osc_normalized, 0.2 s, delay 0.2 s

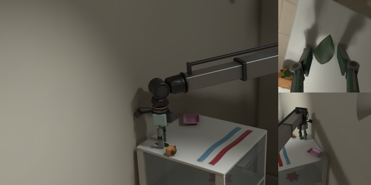R 777 -524 896, 0 0 -100, -90 -43 0, 45. Camera 2010 374 1708, -73 -59 -36, -60 79 -7

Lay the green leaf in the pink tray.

[0.000, 0.000, 0.002, 0.000, 0.000, 0.000, 0.27]
